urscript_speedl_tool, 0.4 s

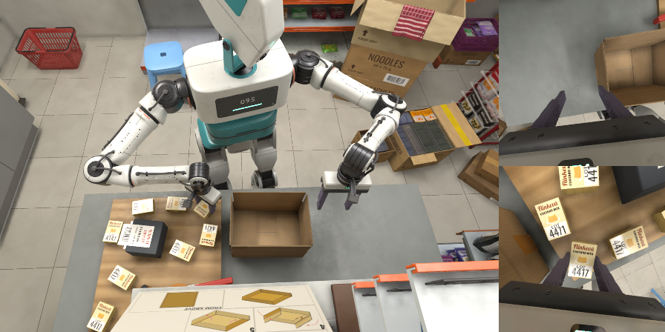R -156 1073 381, -4 100 -6, -82 0 57, 54. L 285 894 323, 0 99 -14, -100 0 0, 80. Base. Camera 1124, 1 89 46, 100 -1 0

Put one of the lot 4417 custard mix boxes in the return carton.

speedl(in_tool([0.069, -0.090, -0.252, 0.04, 0.00, -0.47]), a=5) # right
rq_move(152) # right
speedl(in_tool([0.000, 0.000, 0.000, 0.00, 0.00, 0.00]), a=5) # left
rq_move(95) # left
set_base([0.000, 0.000, 0.000])
